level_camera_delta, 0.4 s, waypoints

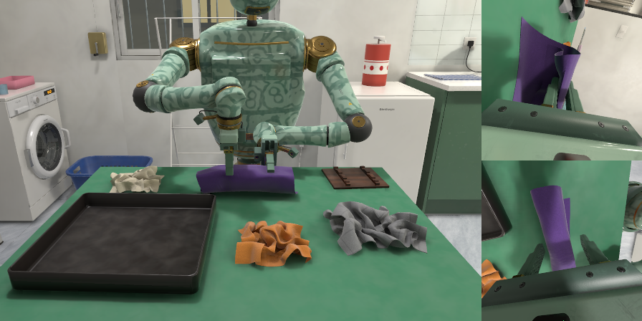R -34 388 994, -1 99 16, 0 -16 99, 70. L 83 410 980, -1 24 -97, 0 -97 -24, 15. Base. Camera 479, 0 36 93, 100 1 0

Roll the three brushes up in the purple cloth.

R500506498510501500497 L500501499500500500493 B500500500
